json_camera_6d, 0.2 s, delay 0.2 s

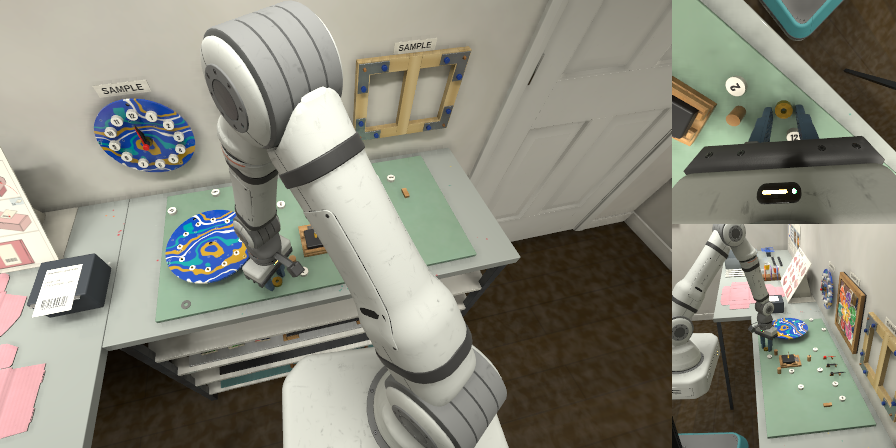R -148 134 802, 0 59 81, -53 69 -50, 33. Base. Head -7 53. Camera 748, 0 -60 -80
{"arm": {"position": [-0.148, 0.134, 0.802], "rotation": [0.850, 0.423, -0.315, -0.527, 0.685, -0.502], "gripper": 0.033}, "base": [0.000, 0.000, 0.000], "head": [-0.119, 0.930]}

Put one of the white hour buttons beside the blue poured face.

{"arm": {"position": [-0.135, 0.114, 0.783], "rotation": [0.806, 0.474, -0.355, -0.592, 0.650, -0.476], "gripper": 0.033}, "base": [0.000, 0.000, 0.000], "head": [-0.117, 0.929]}
